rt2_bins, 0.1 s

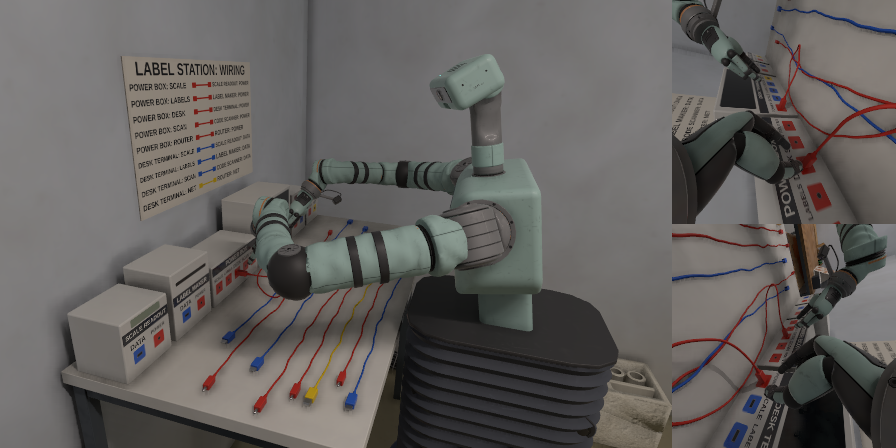R 599 -155 120, 49 -4 -87, 9 100 0, 12, tips 14 22 104, 13 57 105, 5 37 57. L 615 41 97, 49 10 -87, -21 98 -1, 11, tips 14 -23 104, 13 -57 105, 5 -36 58. Base. Camera 106 972 574, 28 -90 -34, -95 -31 4

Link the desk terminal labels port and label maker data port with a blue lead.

0 125 111 128 128 129 114 210 128 128 128 128 128 128 128 128 128 125 129 132 128 129 140 213 128 128 128 128 128 128 128 128 129 128 128 128
